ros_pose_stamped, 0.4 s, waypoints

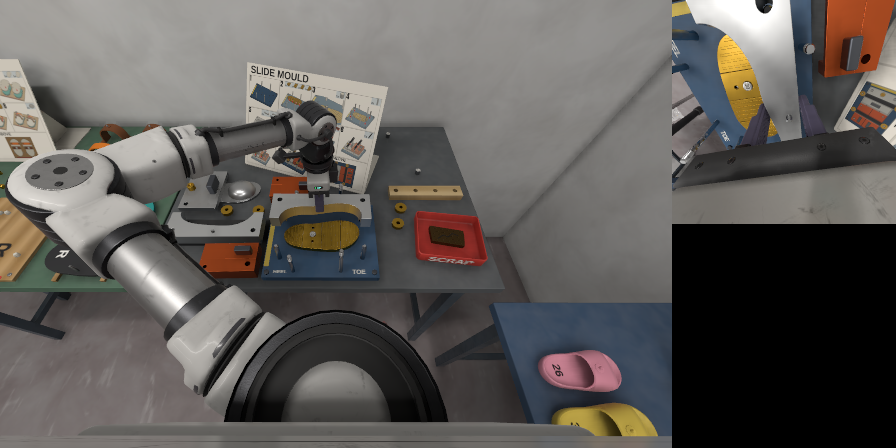R 696 44 81, 0 2 -100, 100 8 0, 40. Base. Head 0 54. Camera 244 0 608, 58 0 -81, 0 -100 0
pose: {position: {x: 0.6957, y: 0.0436, z: 0.0808}, orientation: {x: -0.678, y: -0.735, z: -0.005, w: 0.006}}
gripper: {position: 0.0399}
base: {forward: 0.0000, left: 0.0000, turn_left: 0.000}
head: {pan: 0.001, tilt: 0.949}

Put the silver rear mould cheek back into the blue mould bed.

pose: {position: {x: 0.6954, y: 0.0438, z: 0.0667}, orientation: {x: -0.678, y: -0.735, z: -0.005, w: 0.007}}
gripper: {position: 0.0000}
head: {pan: -0.001, tilt: 0.948}
